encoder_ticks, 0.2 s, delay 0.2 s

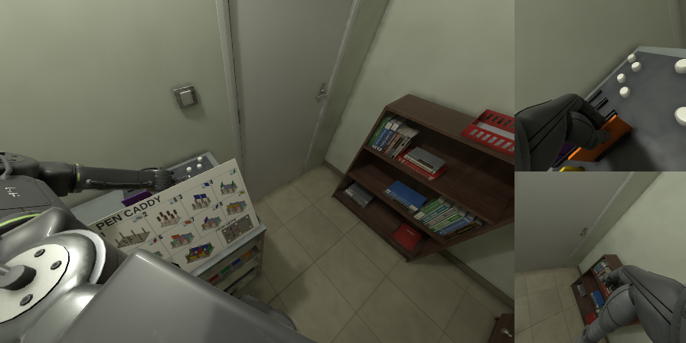R joints -22 135 46 93 111 -69 35, 525 -264 563, 0 0 -100, 100 0 0, 81, tips 13 -10 103, 18 89 104, 3 90 105, -11 90 102, -24 88 86. L joints 86 86 -131 105 26 -53 114, 380 531 64, 1 1 -100, -55 -83 -2, 0, tips 13 -33 104, 19 -44 105, 3 -44 104, -11 -44 103, -23 -43 92. Torso joints 926. Base. Head 23 49. Camera 125 32 673, 61 26 -75, 39 -92 0
1794,3579,2567,3104,3316,1263,2447,81,13,-10,103,18,89,104,3,90,105,-11,90,102,-24,88,86,3025,3026,559,3240,2338,1448,3350,0,13,-33,104,19,-44,105,3,-44,104,-11,-44,103,-23,-43,92,926,0,0,2048,2309,2602

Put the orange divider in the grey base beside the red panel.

1796,3577,2565,3110,3314,1265,2450,81,13,-10,103,18,89,104,3,90,105,-11,90,102,-24,88,86,3064,3134,640,3341,2382,1392,3200,0,17,-64,87,16,-29,98,3,-38,101,-10,-38,100,-22,-41,91,928,0,0,2048,2309,2602
